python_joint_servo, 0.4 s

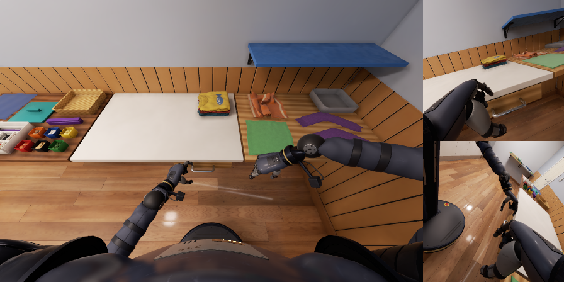R joints 82 71 -112 123 99 -42 -51, 349 -207 912, 0 -5 -100, -2 100 -5, 47, tips 15 5 124, 15 89 125, 6 43 74, -10 40 66, -22 39 59. L joints -21 21 -20 113 9 -20 32, 415 101 810, 34 -48 -81, -92 0 -38, 46, tips 15 -5 125, 15 -89 126, 6 -43 74, -10 -40 66, -21 -39 60. Torso joints 759. Base. Head 0 53. Camera 124 0 1461, 60 0 -80, 0 -100 0
right.servo_j([1.437, 1.232, -1.948, 2.155, 1.726, -0.730, -0.884])
right.gripper.move(0.047)
right.move_thumb(0.015, 0.005, 0.124)
right.move_index(0.015, 0.089, 0.125)
right.move_middle(0.006, 0.043, 0.074)
right.move_ring(-0.010, 0.040, 0.066)
right.move_little(-0.022, 0.039, 0.059)
left.servo_j([-0.366, 0.370, -0.346, 1.976, 0.163, -0.356, 0.554])
left.gripper.move(0.046)
left.move_thumb(0.015, -0.005, 0.125)
left.move_index(0.015, -0.089, 0.126)
left.move_middle(0.006, -0.043, 0.074)
left.move_ring(-0.010, -0.040, 0.066)
left.move_little(-0.021, -0.039, 0.060)
torso.move(0.759)
base.move(0.000, 0.000, 0.000)
head.move(-0.002, 0.931)

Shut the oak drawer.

right.servo_j([1.437, 1.232, -1.948, 2.155, 1.726, -0.731, -0.883])
right.move_index(0.015, 0.089, 0.126)
right.move_little(-0.021, 0.039, 0.059)
left.servo_j([-0.501, 0.480, -0.266, 2.139, 0.206, -0.365, 0.586])
left.move_index(0.015, -0.089, 0.125)
left.move_middle(0.007, -0.044, 0.074)
